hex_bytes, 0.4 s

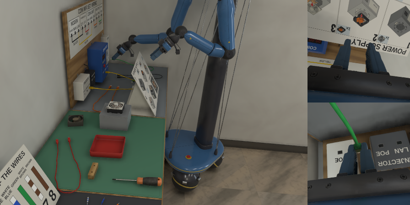R -281 705 2126, -68 73 4, -6 0 -100, 13. L 28 507 1596, -70 71 -4, 5 0 -100, 34. Base. Camera 805, 3 46 89, 100 -6 0

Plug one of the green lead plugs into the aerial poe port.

7E95FB8BA8117F0800FFF800800800800800800A45800800800
